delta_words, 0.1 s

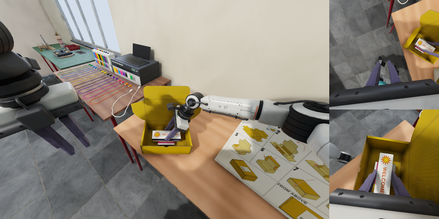R 16 510 359, -42 91 0, 1 0 100, 53. L -239 277 157, 1 100 0, 79 -1 62, 26. Base. Camera 575, 0 67 74, 100 0 0

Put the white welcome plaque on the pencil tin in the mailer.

R up 10 near 1 open 14 L right 9 down 23 away 28 tipnear 1 ccw 5 tipright 2 open 10 B500500500
